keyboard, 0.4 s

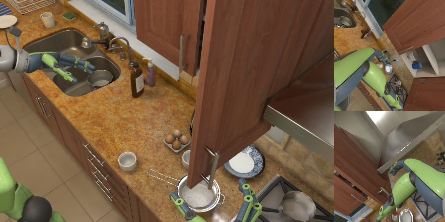R 87 551 296, -7 30 95, 99 -11 11, 118, tips 15 -28 141, 23 110 144, 6 110 144. L -238 577 682, 92 31 -25, -10 -44 -89, 118, tips 15 27 141, 23 -110 144, 6 -110 144. Camera 2233, 1 73 68, 100 -1 0

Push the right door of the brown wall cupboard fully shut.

R> a17 f10 w78 i10 q8 l8 L> d1
